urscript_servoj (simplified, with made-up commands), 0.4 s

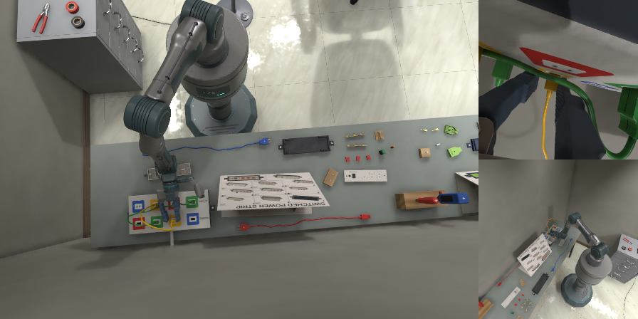R joints 26 70 100 -29 -59 6, 705 -221 72, 92 0 -38, 0 100 2, 33. Torso joints 305. Base. Camera 652 56 1307, -14 2 -99, 11 99 1
servoj([0.4613, 1.2253, 1.7536, -0.5009, -1.0381, 0.1013])
rq_move(161)
set_torso([0.305])
set_base([0.000, 0.000, 0.0000])

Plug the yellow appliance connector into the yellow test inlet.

servoj([0.4401, 1.0512, 2.0166, -0.3001, -1.0336, 0.0901])
set_base([0.000, 0.000, -0.0002])
